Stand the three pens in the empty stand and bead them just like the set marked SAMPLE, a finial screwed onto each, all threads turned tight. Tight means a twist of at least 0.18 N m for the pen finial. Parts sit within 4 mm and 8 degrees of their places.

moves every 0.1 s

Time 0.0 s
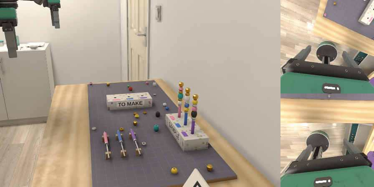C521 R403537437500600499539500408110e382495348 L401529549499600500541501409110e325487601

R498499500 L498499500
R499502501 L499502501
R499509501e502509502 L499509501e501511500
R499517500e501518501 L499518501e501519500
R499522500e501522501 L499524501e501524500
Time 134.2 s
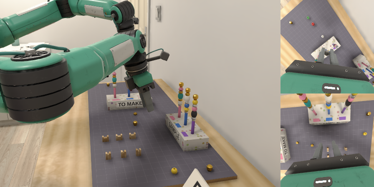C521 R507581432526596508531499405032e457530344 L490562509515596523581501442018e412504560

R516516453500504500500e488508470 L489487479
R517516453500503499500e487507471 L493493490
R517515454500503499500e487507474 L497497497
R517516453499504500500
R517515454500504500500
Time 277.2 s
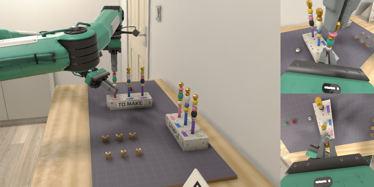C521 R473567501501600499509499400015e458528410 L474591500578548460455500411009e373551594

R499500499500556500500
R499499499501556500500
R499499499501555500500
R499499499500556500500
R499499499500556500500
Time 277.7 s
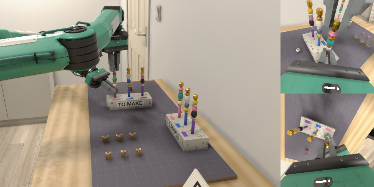C521 R473567501501600499419500441015e458527410 L474591500578548460455499411009e373551594

R499499499500556500500
R499499499501555500500
R499499499501555499500
R499499499500556500500
R499500499500556500500
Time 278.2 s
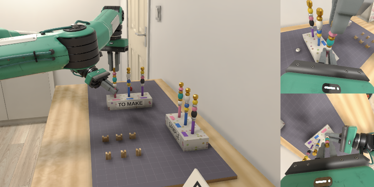C521 R472567500500600499404501529015e458526410 L474591500578548460455499411009e373552594

R499499499500556499500
R499499499500556500500 L499499498501500499500
R500499499501555500500
R500499499500555500500
R500499499500556500500
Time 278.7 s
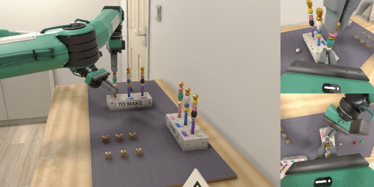C521 R472567501500600499487501599015e458525410 L474591500578548461455500411009e373551594

R499499499500556499500
R499499499500556499500
R500500499500556500500
R500500499500556500500
R500499499500555500500
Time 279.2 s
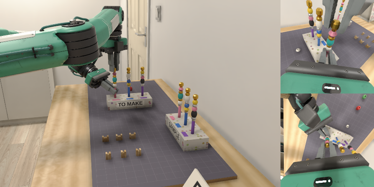C521 R472567501501600499578500562015e457524410 L474591500578548461455500411009e373552594

R499499499500555500500
R500499499500553500500
R499499498500533500500
hold
R499499499500502500500
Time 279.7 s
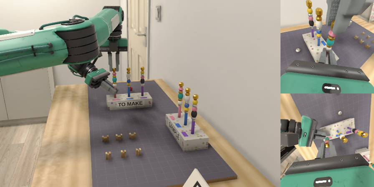C521 R472567500501600499600500507015e457523410 L474591500578548461455500411009e373552594

hold
hold
R499499499501492500510
R499499498501481500508
R500499498500466500500
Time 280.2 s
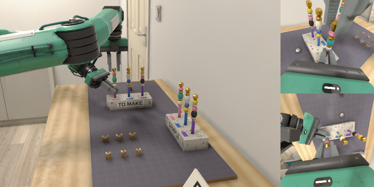C521 R473567500501600499597500526023e457523409 L474591500579548461455500411009e373552594

R499500499500453500500
R499500499500447500500
R499499499500445500500
R499499499500446500500
R499499499500445500500
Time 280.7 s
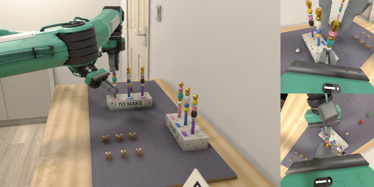C521 R473568501500600499533501594023e457524410 L474591500579548460455500411009e373552594

R499499499501445500500
R499499499501445500500
R499499498500446499500
R499498498500445499500
R499498499500445500500e499505502
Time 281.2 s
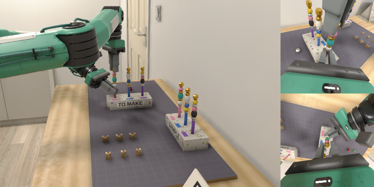C521 R472567500501600499437502578023e458525410 L474591500579548460455500411009e373552594

R500499499500445500500
R499499499500445500500
R499498499500445500500
R499499498500445500500
R499500498500446500500
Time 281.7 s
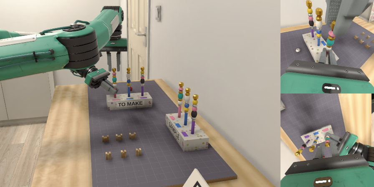C521 R473567500501600499401501488023e457526410 L474591500579548460455500411009e373552594

R499499499500446500500
R499499499500445500500
R499499499500446500500
R499499499500445500500
R500499499500446500500
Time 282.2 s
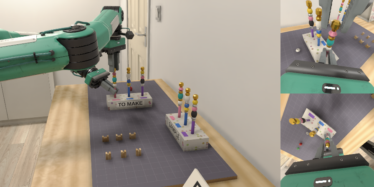C521 R472568501501600499458500409023e458527410 L474591500579548460455500411009e373552594

R499499498500446500500
R499499498500445500500
R499499499500445500500
R499499499500446500500
R499499499500446500500
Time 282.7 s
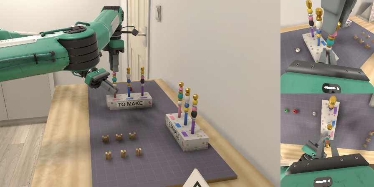C521 R472567501501600499555499416023e458527410 L474591500579548460455500411009e373552594

R499499499500446500500
R499499499500450500477
R499500499500469500500
R499500498500494500500
R499500498500522500500
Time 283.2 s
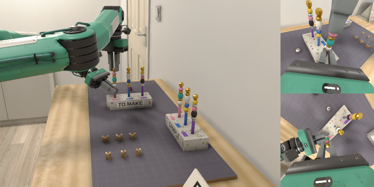C521 R472567501500600499589499454014e458527410 L474591500579548460455500411009e373552594

R500500499500544500500
R499500499500555500500
R499500499500557500500
R499500499500556500500
R499500499500556500500e500505503
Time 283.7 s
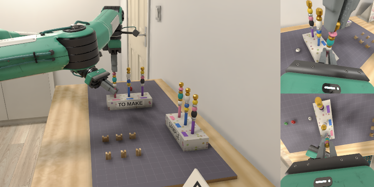C521 R473567501501600499510499400014e458526410 L474591500579547460455500411009e373552594

R499500499500556500500
R499500499500556500500
R499500499500555500500
R499500499501555500500
R499500499501556500500
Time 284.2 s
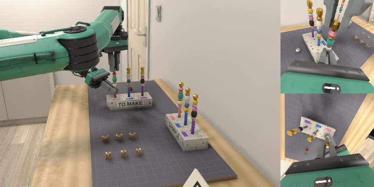C521 R473567500501600499420500440014e458527410 L474591500578548460455500411009e373552594

R499500499500556500500
R499500500500556500500
R499500500500555500500
R499500500501555500500
R499500499501556500500
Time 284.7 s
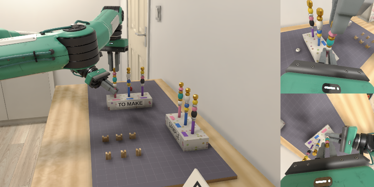C521 R472568500501600499408501539014e458526410 L474591500578548460455499411009e373552594

R499500499501556500500
R499500500500556500500
R500500500500556500500
R500500500501556500500
R500500499501556500500
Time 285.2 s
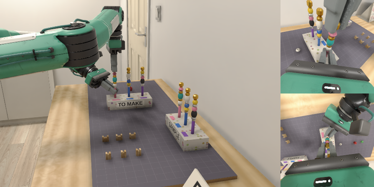C521 R472568501500600499487501599014e457525410 L474591500578548460455500411009e373552594

R500500499500556500500
R500500499500555500500
R500500499500555499500
R500500499500556499500
R500500499500555500500
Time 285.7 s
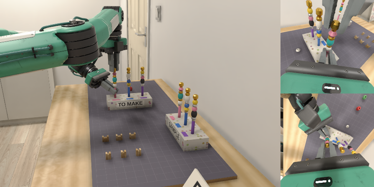C521 R472568501501600499578500563014e457524410 L474591500578548461455500411009e373552594

R500500498500556500500
R500500498500553500500e500503502
R499500498500534500500
hold
hold
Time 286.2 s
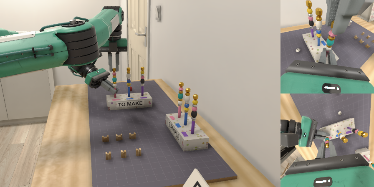C521 R472568501501600499600499507014e457524410 L474591500578548461455500411009e373552594

R500499499500500500500
R500499499500499500510
R499500498500492500509
R499499498500482500500
R499499498500466500500
R499499498500453500500
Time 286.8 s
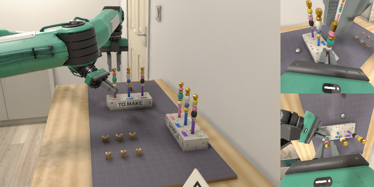C521 R473568500501600499594500533023e457524410 L474591500579548460455500411009e373552594

R499499499501446500500
R499498499501446500500
R499499499500446500500
R499499499500446499500
R499499499500445500500
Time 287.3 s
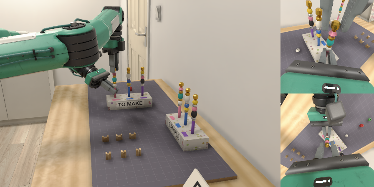C521 R472568500501600499523501597023e458525410 L474591500579548460455500411009e373552594

R499499498500446500500
R499499498500446500500
R499499499501445500500
R499499499501446500500
R500499499500446500500
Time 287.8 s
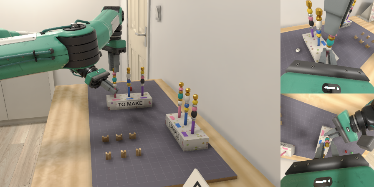C521 R472568500500600499430501571023e458526409 L474591500579548460455500411009e373552594

R500499499500445500500
R499499499500446500500
R499499498500445500500
R499499498500445500500
R499499499501445500500
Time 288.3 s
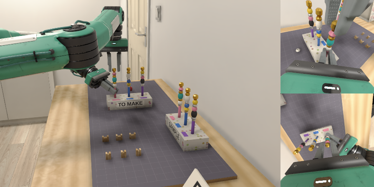C521 R473568500500600499402500478023e458526410 L474591500579548460455500411009e373552594

R499499499501445500500
R499499498500446500500
R499499498500446500500
R499499499500445500500
R499499499500445500500
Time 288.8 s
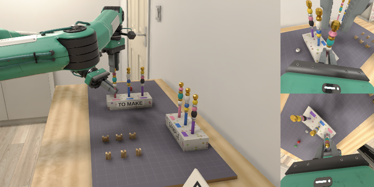C521 R473568500500600499467499406023e458527410 L474591500579548460455500411009e373552594

R499499499500445500500
R499499499500446500500
R499499499500446500500
R499499499500445500500
R499499499501445500500
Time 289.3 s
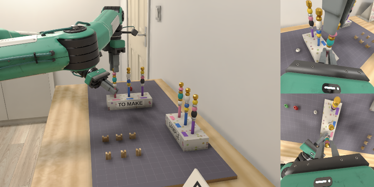C521 R473568500500600499562499422023e458527410 L474591500579548460455500411009e373552594

R499499499501449500477
R499499498500469500500
R499499498500493500500
R499499498500521500500
R499499498500543500500
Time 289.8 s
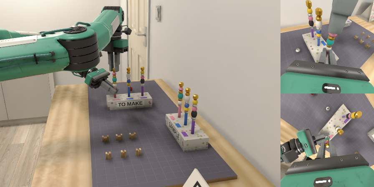C521 R473568500500600499585499448014e458527410 L474591500579548460455500411009e373552594

R499499499500553500500e499502502
R499499499500553500500
R499499499499554500500
R499499499500554500500
R499499499500553500500
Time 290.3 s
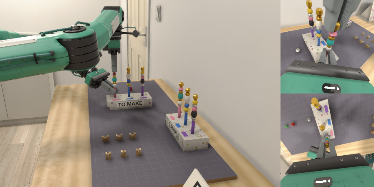C521 R473568500501600499504499400014e458527410 L474591500579547460455500411009e373553594

R499499498500553500500
R499499499500554500500e500504503
R499499499500553500500
R499500499500554500500
R499500499500553500500
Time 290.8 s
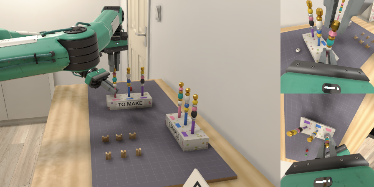C521 R473568500501600499419500442014e458527410 L474591500579547460455500411009e373552594

R499499499500553500500
R499499499500554500500
R499499499500554500500
R499499499500553500500
R499499499500553500500
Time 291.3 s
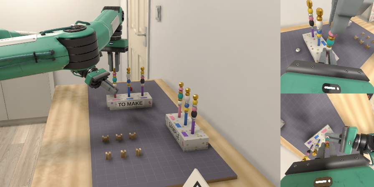C521 R472568500500600499407501537014e458526410 L474591500578548460455500411009e373552594

R499499499500553500500
R499499499500554500500
R500499499500553500500
R500499499500554500500
R500499499500553499500
